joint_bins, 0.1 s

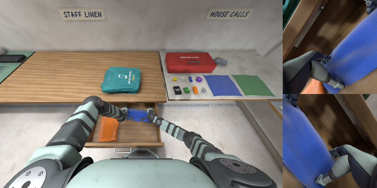R joints 26 16 112 66 -6 47 -115, 488 -70 654, -1 0 -100, 100 1 -1, 81, tips 13 -7 103, 17 88 105, 3 88 105, -11 88 102. L joints 72 5 22 71 10 37 -15, 494 141 657, 2 1 -100, -100 0 -2, 78, tips 13 5 105, 18 -85 106, 4 -86 105, -10 -82 102. Torso joints 795. Base. Head 0 55. Camera 125 0 1517, 57 0 -82, 0 -100 0

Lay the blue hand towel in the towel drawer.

128 130 128 134 129 132 128 253 128 128 128 128 128 128 128 128 128 128 128 128 131 129 129 133 129 130 129 244 128 128 128 128 128 128 128 128 128 128 128 128 128 128 128 128 128 128
